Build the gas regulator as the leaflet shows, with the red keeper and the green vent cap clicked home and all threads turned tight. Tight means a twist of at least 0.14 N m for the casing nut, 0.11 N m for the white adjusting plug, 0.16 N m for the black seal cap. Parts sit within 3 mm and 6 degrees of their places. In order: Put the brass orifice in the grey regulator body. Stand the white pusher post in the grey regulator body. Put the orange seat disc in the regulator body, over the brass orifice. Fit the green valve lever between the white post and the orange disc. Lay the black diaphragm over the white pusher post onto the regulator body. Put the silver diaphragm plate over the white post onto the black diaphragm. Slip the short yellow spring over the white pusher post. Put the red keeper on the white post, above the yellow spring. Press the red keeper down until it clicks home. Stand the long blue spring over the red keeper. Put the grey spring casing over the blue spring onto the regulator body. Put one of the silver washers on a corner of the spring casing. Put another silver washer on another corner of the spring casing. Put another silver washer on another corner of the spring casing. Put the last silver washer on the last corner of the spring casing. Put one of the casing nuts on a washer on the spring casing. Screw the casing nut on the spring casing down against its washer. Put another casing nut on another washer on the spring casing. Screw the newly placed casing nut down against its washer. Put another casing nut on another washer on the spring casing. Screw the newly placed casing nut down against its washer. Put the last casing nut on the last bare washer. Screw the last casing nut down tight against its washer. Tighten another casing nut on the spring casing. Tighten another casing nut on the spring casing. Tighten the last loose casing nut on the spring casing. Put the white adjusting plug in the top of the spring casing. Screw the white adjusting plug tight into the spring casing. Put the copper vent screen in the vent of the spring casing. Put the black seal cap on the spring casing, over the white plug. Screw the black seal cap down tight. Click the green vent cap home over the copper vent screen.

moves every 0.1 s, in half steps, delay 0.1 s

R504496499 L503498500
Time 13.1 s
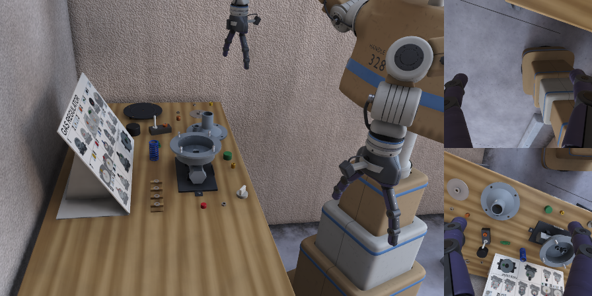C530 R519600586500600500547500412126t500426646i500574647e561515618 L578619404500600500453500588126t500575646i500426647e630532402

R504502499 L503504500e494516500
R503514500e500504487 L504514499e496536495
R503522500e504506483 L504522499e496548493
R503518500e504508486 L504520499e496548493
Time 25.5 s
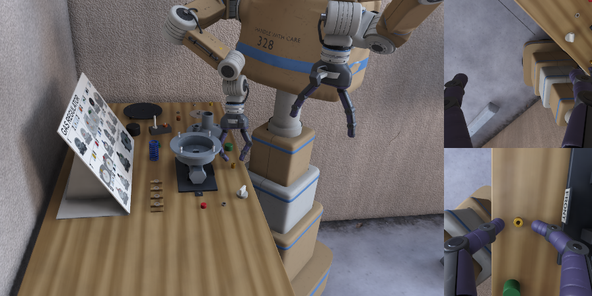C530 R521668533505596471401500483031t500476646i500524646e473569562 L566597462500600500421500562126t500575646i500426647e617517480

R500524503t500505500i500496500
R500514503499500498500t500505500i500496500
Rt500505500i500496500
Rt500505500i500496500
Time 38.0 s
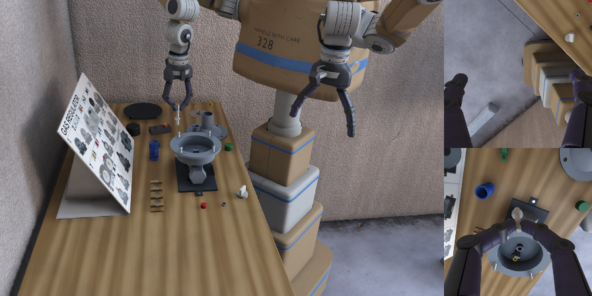C530 R475629543500600501587500549002t500490645i500509646e451539589 L566597462500600500421500562126t500575646i500426647e617517480

R566474402497478500500e582486417
R558508417497480500500
R545544436498484501500
R524556464
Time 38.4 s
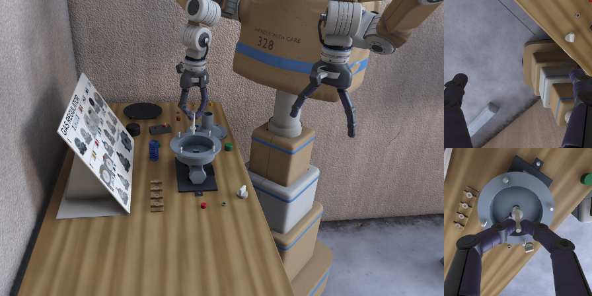C530 R489629523500600501578499562002t500490645i500509646e468537571 L566597462500600500421500562126t500575646i500426647e617517480

R505548490497498500500
R498528504
R498508507
hold
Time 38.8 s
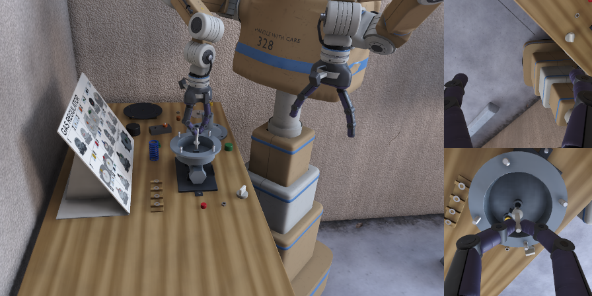C530 R491637519500600500577500564002t500490645i500509646e472544565 L566597462500600500421500562126t500575646i500426647e617517480

hold
hold
hold
R497498505
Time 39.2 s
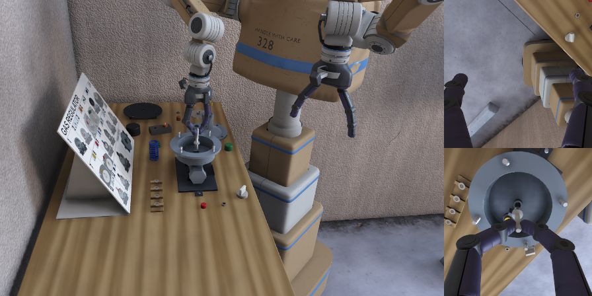C530 R491637519500600500577500564002t500490645i500509646e472545565 L566597462500600500421500562126t500575646i500426647e617517480

R495498507
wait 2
R501498504
hold
R500498503502500499500
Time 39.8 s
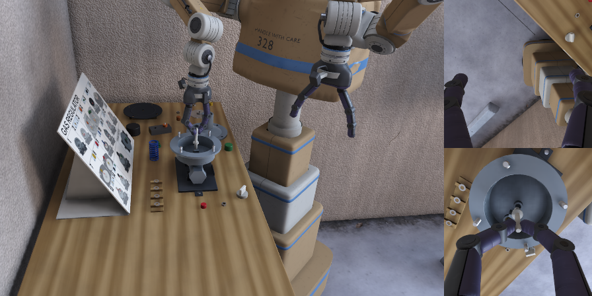C530 R490637520500600500577500564002t500490645i500509646e471545566 L566597462500600500421500562126t500575646i500426647e617517480

R497498505502500496500
R498502507502500496500
R498506507
R498508504
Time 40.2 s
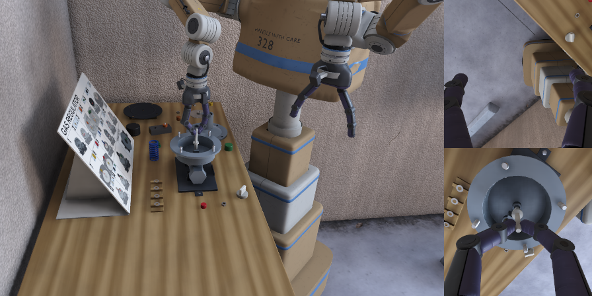C530 R490638520502600501577498564002t500490645i500509646e471545566 L566597462500600500421500562126t500575646i500426647e617517480

R500508503500500500500
R500510503
R500510503
R500508503
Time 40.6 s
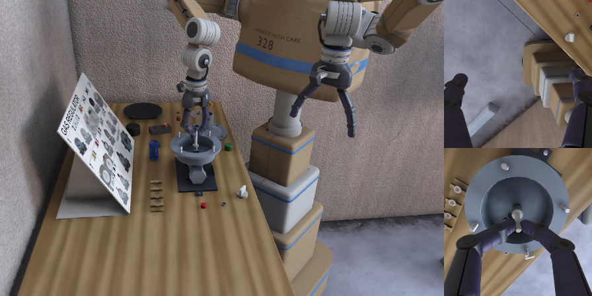C530 R490640520502600502577497564002t500490645i500509646e471547566 L566597462500600500421500562126t500575646i500426647e617517480

R501508504
R501508504
hold
R500498503
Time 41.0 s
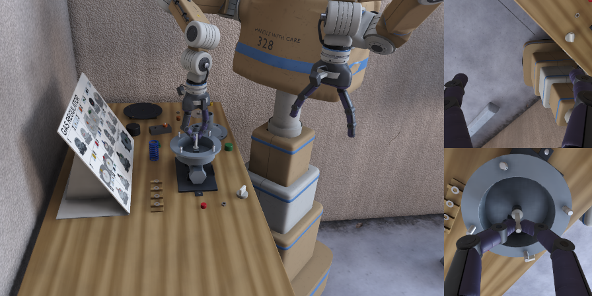C530 R490642520502600502577497564002t500490645i500509646e471548565 L566597462500600500421500562126t500575646i500426647e617517480

hold
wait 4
Rt500511496i500483492
R498498504t500505498i500492496
Rt500499500i500501500
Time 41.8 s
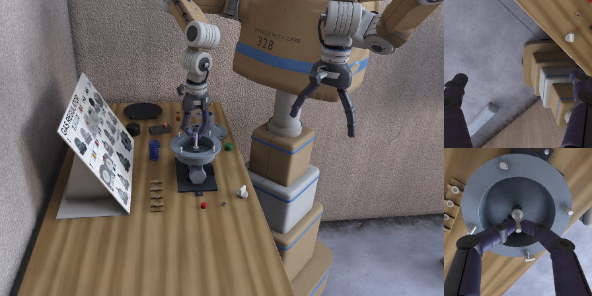C530 R490642520502600502577497564002t500490645i500509646e471548565 L566597462500600500421500562126t500575646i500426647e617517480

Rt500498500i500502500
Rt500496500i500504500
hold
Ri500503500
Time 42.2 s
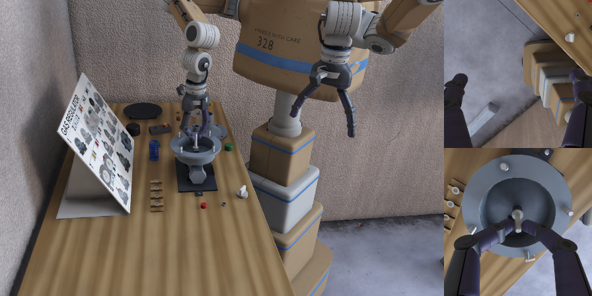C530 R489642520502600502577497564009t500487646i500512646e471548565 L566597462500600500421500562126t500575646i500426647e617517480

Rt500498500i500503500
hold
R500488503
R500474503
R500464503t500499500
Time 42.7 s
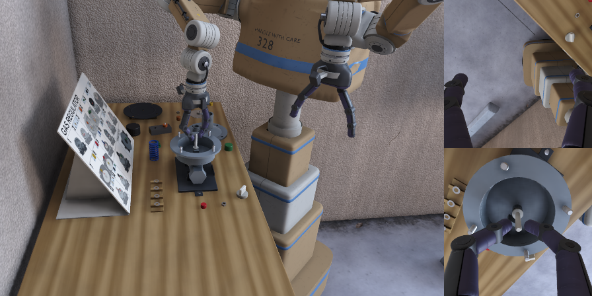C530 R489641520502600502577497564015t500484646i500516646e471548565 L566597462500600500421500562126t500575646i500426647e617517480

R501462504500498500500
R501470504
hold
hold
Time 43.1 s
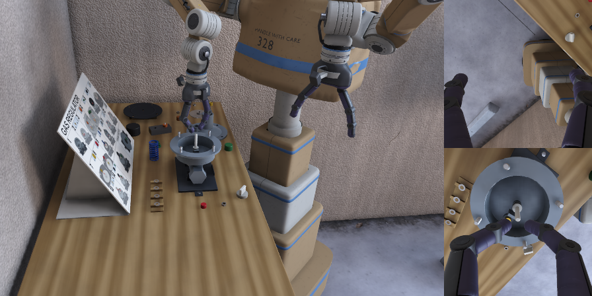C530 R490635520502600502576498565016t500483646i500516646e471543566 L566597462500600500421500562126t500575646i500426647e617517480

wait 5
Rt500499501i500501501
Rt500490504i500510504
Rt500471506i500529505
Rt500456502i500546502
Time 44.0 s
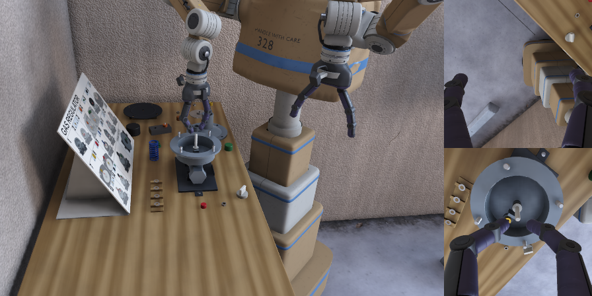C530 R490635520502600502576497565028t500477649i500522649e471543566 L566597462500600500421500562126t500575646i500426647e617517480

Rt500458497i500547496
Rt500470494
Rt500485496
hold
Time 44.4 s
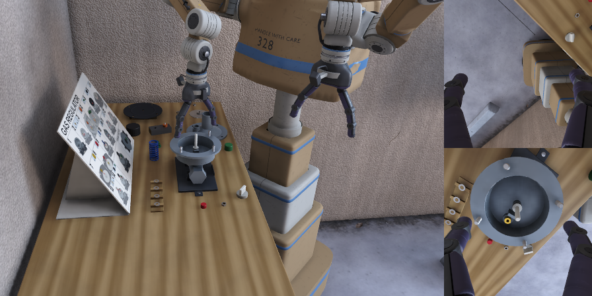C530 R490635520502600502576497565125t500429647i500570648e471543566 L566597462500600500421500562126t500575646i500426647e617517480

hold
hold
R501492504t500507500i500492500
R501484504t500513500i500488500
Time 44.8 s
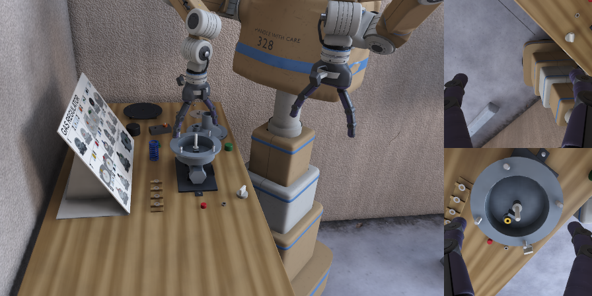C530 R490635520502600502576497565126t500426646i500573646e471543566 L566597462500600500421500562126t500575646i500426647e617517480

R499476508i500488500
R497474518t500509500i500489500
R489486533500502500500t500506500i500488500
R481500545501504502500t500505500i500488500
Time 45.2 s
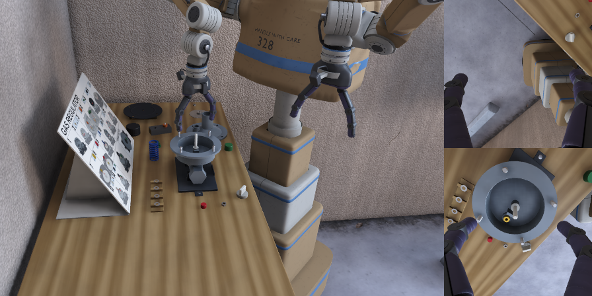C530 R489630522502600501576498564101t500440646i500557647e470541568 L566597462500600500421500562126t500575646i500426647e617517480

R476512555503506500500t500506500i500488500
R474518559503506500500t500507499i500488494
R472520560503506500500t500508500i500488490
R472520560503506503500t500508500i500487485
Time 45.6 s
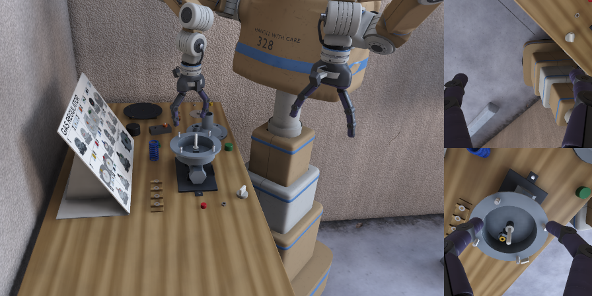C530 R484633534501600503579497561076t500448646i500541644e461542575 L566597462500600500421500562126t500575646i500426647e617517480

R474520559503506503500t500508497i500489489
R474520559503506500500t500508494i500490494
R475518558503506500500t500508490i500491498e473510533
R474520559503506503500t500512487i500494499e474506535
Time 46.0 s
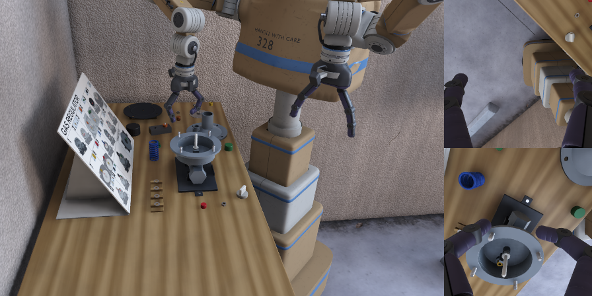C530 R478638546500600504582497557051t500459642i500527631e454544583 L566597462500600500421500562126t500575646i500426647e617517480

R474520559503506503500t500511490i500495500
R474518559503508500500t500508494i500495500
R474518559503508500500t500506498
R474520559501506502500t500505500
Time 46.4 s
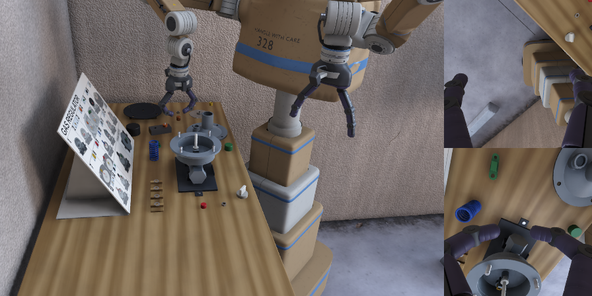C530 R472643558500600506585497553032t500472630i500520631e448546592 L566597462500600500421500562126t500575646i500426647e617517480

R475520558503506503500t500505500
R474520559503506503500i500498499
R474520559501506502500t500505498i500495497
R475518558503506500500t500500499i500499500
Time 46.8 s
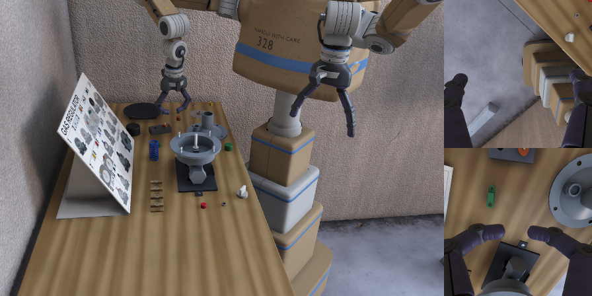C530 R466648571498600507587498549024t500477630i500518630e443550602 L566597462500600500421500562126t500575646i500426647e617517480

R475518558504506502500t500503499i500496498e488510542
R475520558503506503500t500501501i500503501e491510542
R474520556501506502500t500502501i500503501
R477522553501506502500
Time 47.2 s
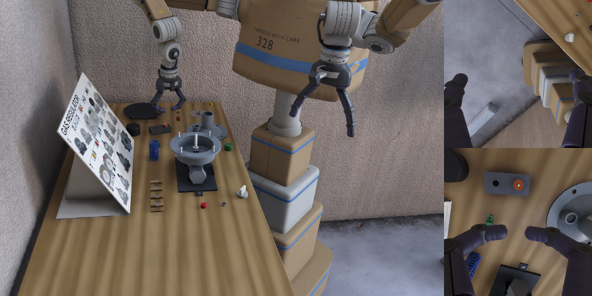C530 R461653583498600509589498545020t500480629i500516629e440552613 L566597462500600500421500562126t500575646i500426647e617517480

R481528545501504502500
R486536536501504502500e496536527
R493536519e496536514
R499532508e502528499
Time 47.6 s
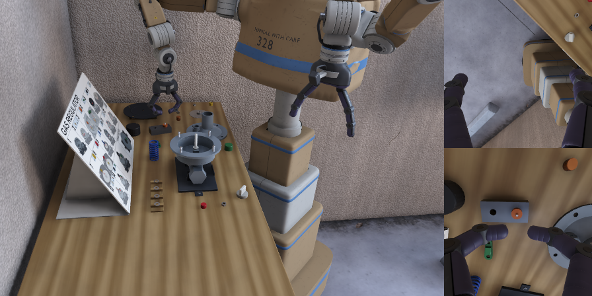C530 R457659591498599510591498542022t500481630i500519630e438558623 L566597462500600500421500562126t500575646i500426647e617517480

R500522503e502522496
R501514502e502518496
R501506502e502510496
R503500500500500500500e500502494
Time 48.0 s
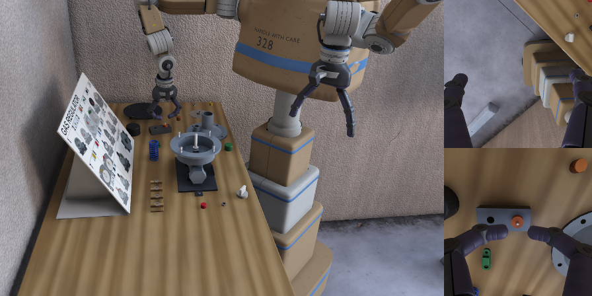C530 R456665593498599510591498542022t500481630i500519630e438563623 L566597462500600500421500562126t500575646i500426647e617517480

Re500500494
hold
hold
hold
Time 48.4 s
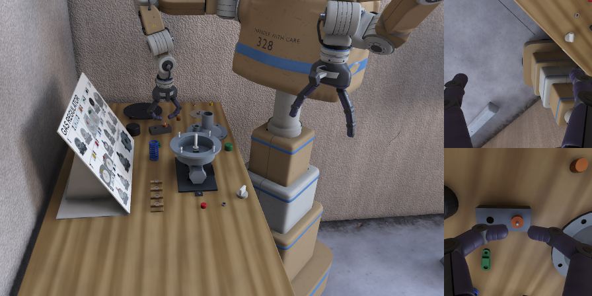C530 R456665592498599510591498542022t500481630i500519630e438563623 L566597462500600500421500562126t500575646i500426647e617518480

hold
R503496500
R504496499
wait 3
R501510502500502500500
